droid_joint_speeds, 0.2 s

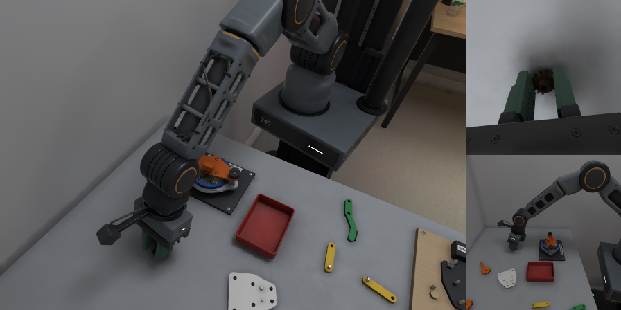R joints -3 47 84 0 30 -1, 650 28 29, 32 2 -95, 6 -100 0, 25. Torso joints 450. Base. Camera 758 279 566, -54 -41 -74, -65 76 5

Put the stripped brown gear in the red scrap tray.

[0.00, -0.01, 0.00, 0.00, 0.01, 0.00, 0.91, 0.000, 0.000, 0.000, 0.00]
